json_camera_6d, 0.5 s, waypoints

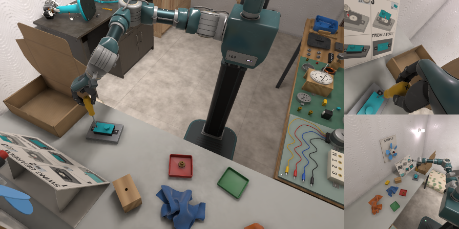R -341 -51 877, -2 67 75, -100 -1 -2, 22, tips 15 26 124, 23 63 125, 6 64 125, -10 43 56, -22 42 51. Base. Camera 1645, 5 -65 -76
{"arm": {"position": [-0.341, -0.051, 0.877], "rotation": [0.006, 0.746, -0.666, -1.000, -0.006, -0.015], "gripper": 0.022, "thumb": [0.015, 0.026, 0.124], "index": [0.023, 0.063, 0.125], "middle": [0.006, 0.064, 0.125], "ring": [-0.010, 0.043, 0.056], "little": [-0.022, 0.042, 0.051]}, "base": [0.000, 0.000, 0.000]}

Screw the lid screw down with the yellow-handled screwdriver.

{"arm": {"position": [-0.340, -0.056, 0.874], "rotation": [-0.652, 0.548, -0.523, -0.757, -0.506, 0.414], "gripper": 0.007, "thumb": [0.017, 0.047, 0.118], "index": [0.022, 0.053, 0.122], "middle": [0.006, 0.054, 0.121], "ring": [-0.011, 0.042, 0.056], "little": [-0.021, 0.041, 0.052]}, "base": [0.000, 0.000, 0.000]}
